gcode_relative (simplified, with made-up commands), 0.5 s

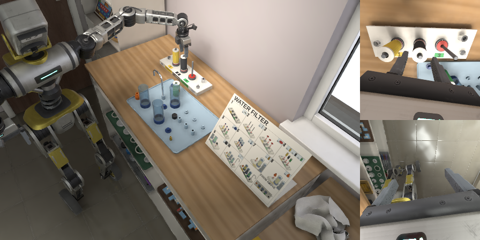R 288 -283 298, 0 0 -100, 0 -100 0, 110. L 213 743 168, 3 6 -100, 92 -39 0, 54. Base. Camera 1129 -305 1111, -45 50 -74, 74 67 0

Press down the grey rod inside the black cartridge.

T2 G91 G1 X0.2 Y0.0 Z6.6 A-2.9 B1.0 C-0.1 S53.6
